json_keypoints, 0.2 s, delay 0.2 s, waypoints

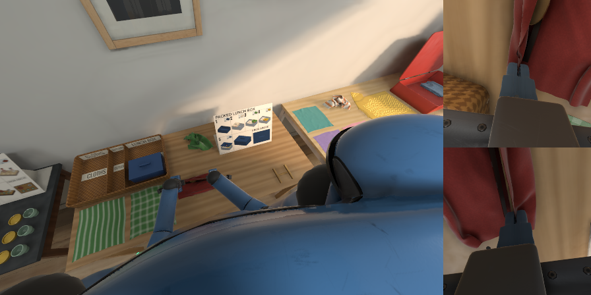R 435 -95 795, 38 -6 -92, 91 -13 38, 2. L 471 121 794, 38 -6 -92, -92 12 -38, 2. Base. Camera 95 -24 1726, 49 -18 -85, -35 -94 0
{"right": {"points": [389.8, -87.5, 905.9, 425.2, -93.5, 790.8, 445.1, -96.4, 799.2]}, "left": {"points": [425.6, 128.8, 905.3, 460.6, 122.5, 790.1, 481.0, 119.9, 798.6]}, "base": [0.0, 0.0, 0.000]}

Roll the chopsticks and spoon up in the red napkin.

{"right": {"points": [375.5, -84.7, 897.3, 416.4, -91.3, 784.2, 434.4, -94.1, 792.6]}, "left": {"points": [414.0, 131.1, 899.8, 454.3, 123.7, 786.6, 472.8, 121.2, 795.2]}, "base": [-0.2, -0.6, 0.000]}
